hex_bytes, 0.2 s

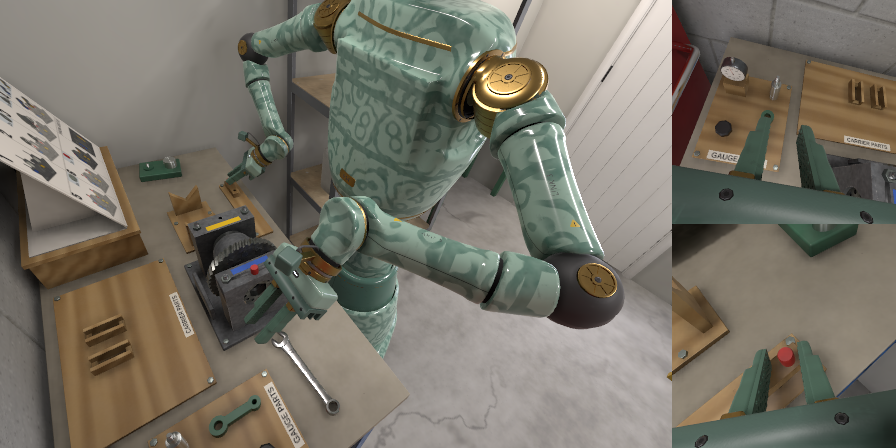R -284 651 886, -76 64 -8, -10 0 100, 27. L -67 449 243, -58 70 -41, -58 0 82, 27. Base. Camera 1501, 8 68 73, 99 -11 0

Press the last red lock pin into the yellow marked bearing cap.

7FA802840800800800C09800800800800800800C12800800800
